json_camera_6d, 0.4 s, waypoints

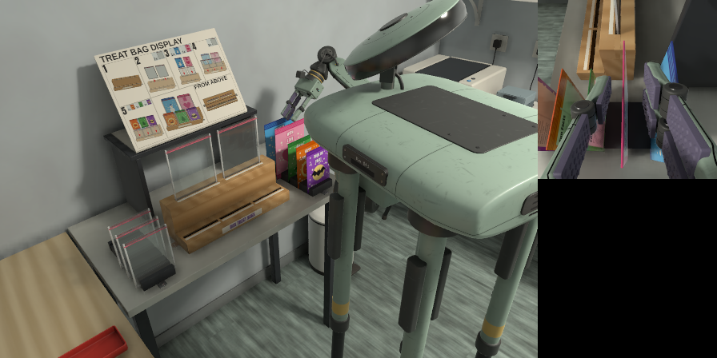R 80 -230 1528, -54 84 -6, -64 -37 67, 30. Base. Camera 862, -6 -85 -53
{"arm": {"position": [0.080, -0.230, 1.528], "rotation": [-0.540, -0.404, -0.739, -0.642, -0.371, 0.671], "gripper": 0.030}, "base": [0.000, 0.000, 0.000]}

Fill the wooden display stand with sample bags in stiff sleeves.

{"arm": {"position": [0.081, -0.210, 1.540], "rotation": [-0.540, -0.404, -0.739, -0.642, -0.371, 0.671], "gripper": 0.000}, "base": [0.000, 0.000, 0.000]}
